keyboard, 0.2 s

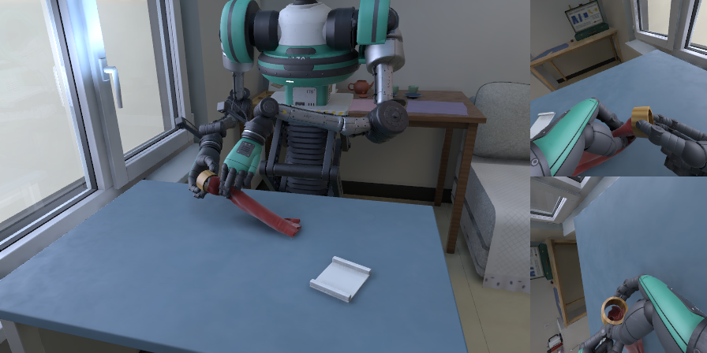R -159 385 901, 36 -5 -93, -52 82 -24, 45, tips 15 15 124, 23 76 126, 6 74 126, -10 43 56, -22 42 51. L -108 402 871, -32 94 9, 26 -1 97, 1, tips 14 -34 126, 24 -49 125, 7 -50 127, -10 -43 56, -22 -42 51. Base. Camera 478, -1 39 92, 100 3 0

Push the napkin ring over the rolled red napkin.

R> x15 L> x1
